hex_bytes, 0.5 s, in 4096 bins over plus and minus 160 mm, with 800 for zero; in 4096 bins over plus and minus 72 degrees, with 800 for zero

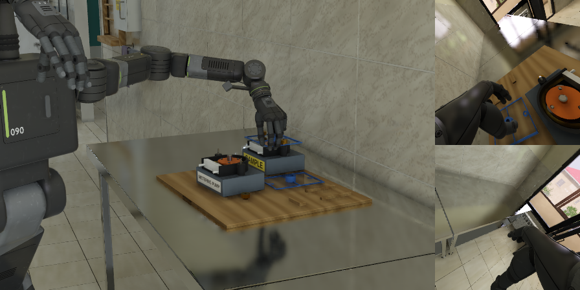R -273 164 1192, 0 100 0, 77 0 -64, 96, tips 15 -12 123, 21 106 124, 4 106 125, -13 107 122, -28 104 102. L 138 480 1993, 0 100 -1, -44 1 90, 44, tips 15 -17 124, 24 -76 125, 6 -77 125, -10 -40 65, -21 -39 59. Camera 616, 0 23 97, 100 2 0

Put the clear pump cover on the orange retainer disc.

80080980380080080000080080080080080080080080080080080080080080080052670EB6F7EC7FF5058B2800800800800800800800800800800800800800800800
